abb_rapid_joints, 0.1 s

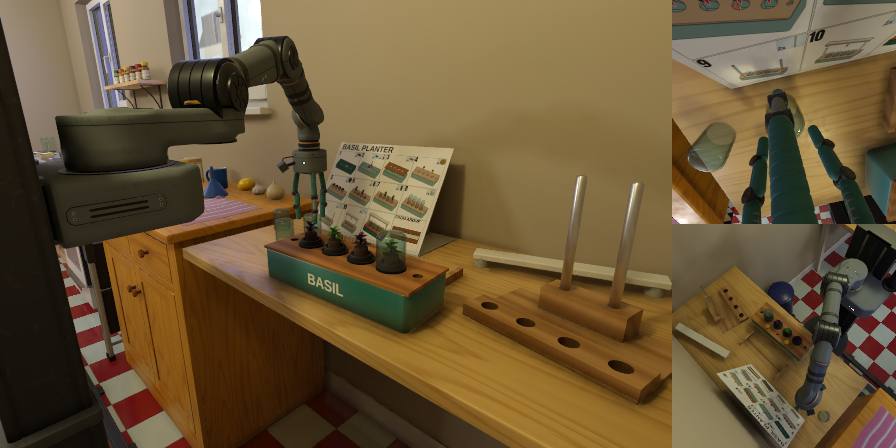R joints -1 -29 66 65 -15 57 -16, 631 240 62, 0 1 -100, 50 -87 0, 71. Torso joints 884. Base. Camera -111 -639 370, 66 69 -28, 72 -70 -2
MoveAbsJ [-0.9,-28.8,66.3,64.8,-14.7,56.7,-15.7], vmax, fine, tool0;
g_MoveTo 71.1;
Set_torso [883.7];
Set_base [0.0,0.0,0.0];

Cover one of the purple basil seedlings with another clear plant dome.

MoveAbsJ [-0.9,-28.8,66.9,64.7,-14.5,55.9,-15.5], vmax, fine, tool0;
Set_base [0.0,-0.2,0.0];
